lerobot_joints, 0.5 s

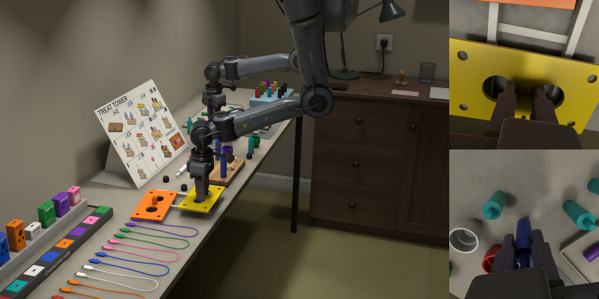R joints 7 2 2 75 -12 -81 -50, 465 -262 78, 1 -1 -100, 87 -50 1, 21. L joints -17 -6 15 94 5 -76 -19, 297 315 43, 0 0 -100, 3 -100 0, 22. Torso joints 638. Base. Camera -352 2002 926, 30 -88 -37, -95 -32 0
{"right_j1.pos": 6.8, "right_j2.pos": 2.4, "right_j3.pos": 1.7, "right_j4.pos": 75.0, "right_j5.pos": -11.8, "right_j6.pos": -81.2, "right_j7.pos": -50.4, "right_grip.pos": 22, "left_j1.pos": -17.4, "left_j2.pos": -6.1, "left_j3.pos": 14.6, "left_j4.pos": 94.4, "left_j5.pos": 5.1, "left_j6.pos": -75.9, "left_j7.pos": -19.0, "left_grip.pos": 23, "t1.pos": 637.9, "forward.pos": 0.0, "left.pos": 0.0, "turn_left.pos": 0.0}

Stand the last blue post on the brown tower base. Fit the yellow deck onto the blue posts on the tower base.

{"right_j1.pos": -0.3, "right_j2.pos": -0.1, "right_j3.pos": -2.9, "right_j4.pos": 93.1, "right_j5.pos": -11.8, "right_j6.pos": -92.5, "right_j7.pos": -45.5, "right_grip.pos": 18, "left_j1.pos": -19.0, "left_j2.pos": -5.8, "left_j3.pos": 13.8, "left_j4.pos": 101.2, "left_j5.pos": 5.5, "left_j6.pos": -81.3, "left_j7.pos": -18.7, "left_grip.pos": 17, "t1.pos": 637.8, "forward.pos": -0.1, "left.pos": -0.3, "turn_left.pos": 0.0}
